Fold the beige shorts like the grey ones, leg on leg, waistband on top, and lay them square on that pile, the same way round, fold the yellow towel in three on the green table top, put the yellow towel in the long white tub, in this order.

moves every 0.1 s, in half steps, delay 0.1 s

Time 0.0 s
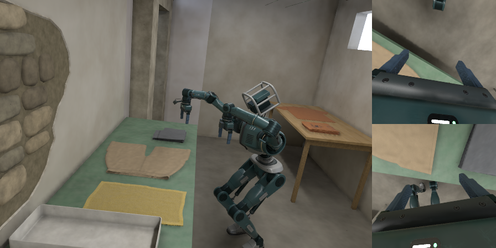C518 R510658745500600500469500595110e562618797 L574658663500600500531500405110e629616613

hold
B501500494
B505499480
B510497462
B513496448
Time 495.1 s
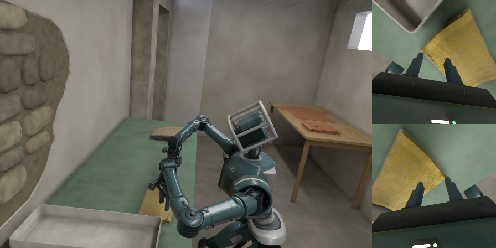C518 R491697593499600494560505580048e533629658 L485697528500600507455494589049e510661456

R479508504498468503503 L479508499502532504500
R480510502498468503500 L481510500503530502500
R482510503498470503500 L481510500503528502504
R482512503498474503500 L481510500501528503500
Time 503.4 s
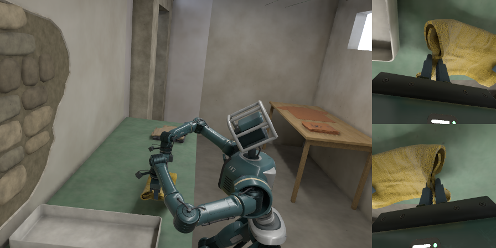C518 R480689587498598480508520598008e529634656 L476688536502598520509480598011e507661462

R501458498e505482496 L501460503
R501466498e505486496 L499464502
R501472498 L499470502e501472503
R500484500 L500482500e503480495
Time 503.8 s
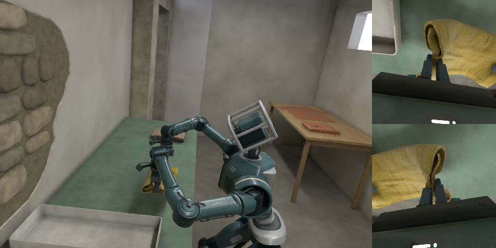C518 R481681587498598480508520598008e530630655 L476680537502598520509480598011e506656464

Le502488497
R498500499
hold
hold
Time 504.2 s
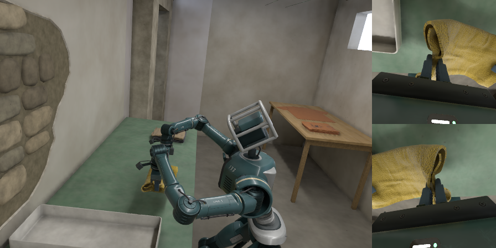C518 R480679587498598480508520598008e530628654 L476679537502598520509480598011e506653464

hold
hold
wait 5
R504490500497506501500 L494488499502504501500
R508478498497512501500 L487478495500512500500e500480504
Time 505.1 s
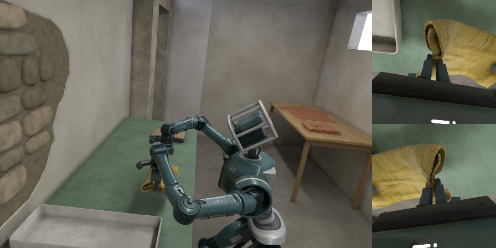C518 R480679587498598480508520598008e530628654 L476679537502598520509480598011e506653464

R511470497498516499500 L483470494499516502500e500468507
R512472496498518499500 L478472494499520502500e498472511
R513478494498522499500 L476476493499522502500e500470512
R514484492498524499500 L475482492497524501500e498472515
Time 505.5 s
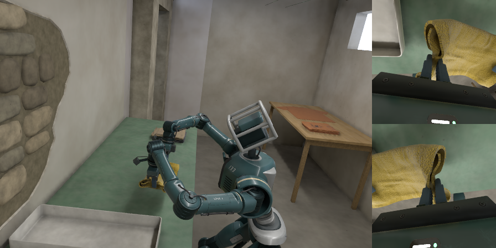C518 R482674586496598480519521596008e532626655 L472673536504598520519480596011e506648465

R514488488498526499500 L473486491497526501500e497478517
R513488482498526499500 L472488492499526502500e497476517
R513490478500526500500 L472492492499526502500e500476516
R513492475500526500500 L472492492498524503500
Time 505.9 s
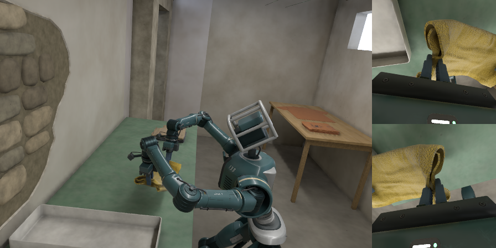C518 R485671583493598480536522591008e534622655 L466670534506598517536482592010e506642469

R511494474500524500500 L475494492496524502500
R508496475500522500500 L476496493497522501500e498484520
R508498475500518500500 L480498495499518502500e498484515
R508498479500514500500 L484498495499516502500e501486510
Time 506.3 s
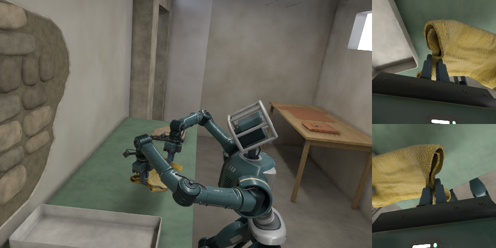C518 R487669578489598482551521584008e534619651 L461669533508599514551483584010e505639473

R504500489498510499500
hold
R500500500 L500500500
R500500500501500498500
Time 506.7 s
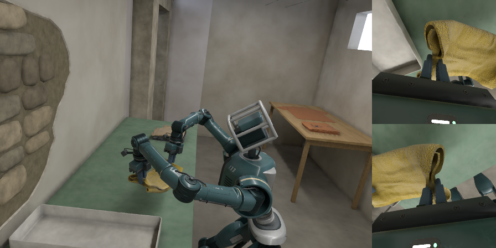C518 R488669575488598482556522580008e534617649 L459669532508599513556484581010e505637474

hold
hold
hold
hold
B502502500
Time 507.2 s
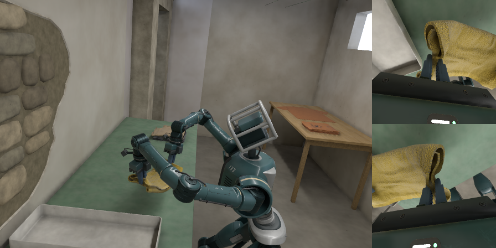C518 R488669575488598482556521580008e533617649 L459669532508599513556484581010e505637474

B506507500
L498500499 B511515500
B516521500
B521527500
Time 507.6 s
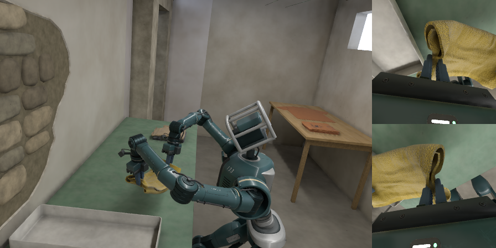C518 R485669571488598482556521580008e531617646 L455668529508599513556484581010e502637472

B524531500
B526533500
B527534500
B526534500
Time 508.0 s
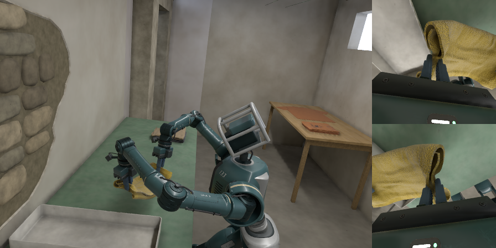C518 R473669559488598482556521580008e520617635 L443668516508599513556484581010e491637460

B524533500
L503500499500502500500 B522530500
L502500501 B520525500
B516519501
